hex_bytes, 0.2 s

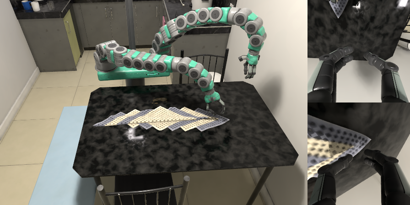R 398 1000 1054, 42 86 -28, 89 -45 -3, 27, tips 0 -23 145, 12 21 146, -12 20 146. L 573 803 1187, 0 100 0, -6 0 100, 25, tips 0 21 145, 12 -21 147, -12 -21 147. Camera 1818, -1 65 76, 100 1 0

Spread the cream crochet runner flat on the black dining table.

7B76FB69189A8158CEC528007EA80D8008208058008228068F47EB885800800801C53800800800800800800800800800
